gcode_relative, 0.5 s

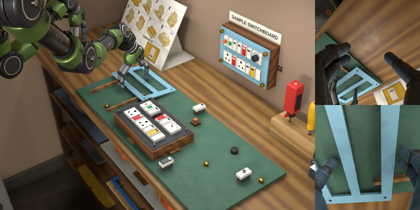R 576 152 39, -10 0 -100, -100 0 10, 103, tips 0 -61 145, 12 59 147, -12 60 147. L 461 386 166, 0 0 -100, 73 69 0, 56, tips 0 37 146, 12 -36 146, -12 -36 147. Base. Camera -131 -1194 1006, 42 69 -59, 83 -55 -6

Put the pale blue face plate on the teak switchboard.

T1 G91 G1 X-0.1 Y0.5 Z-1.4 A0.0 B0.0 C0.0 S82.8
T1 M100 (thumb) 0.0 11.3 0.1
T1 M100 (index) 0.0 -9.9 0.0
T1 M100 (middle) 0.0 -10.0 0.0
T2 G91 G1 X0.0 Y0.0 Z0.0 A0.0 B0.0 C0.0 S56.3
